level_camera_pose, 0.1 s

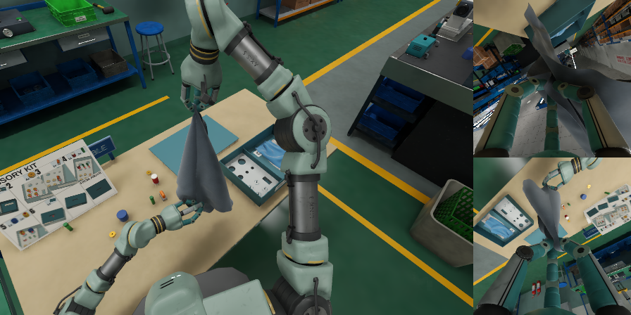R -80 401 507, -17 98 13, -92 -20 34, 0, tips 0 -5 148, 8 5 149, -6 4 149. L -98 828 449, 77 24 59, -61 0 79, 10, tips 0 10 147, 14 -8 146, -12 -7 147. Base. Camera 1062, 4 77 64, 100 -5 0
R480600377483598513408480534000t500500500i500500500m500500500 L476707362577524559439500579010t500500500i500500500m500500500 B500500500

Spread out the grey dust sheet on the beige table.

R480600377483598513408480534009t500515492i482489487m519489487 L476707363577524559439500579002t500495500i496502500m505503500
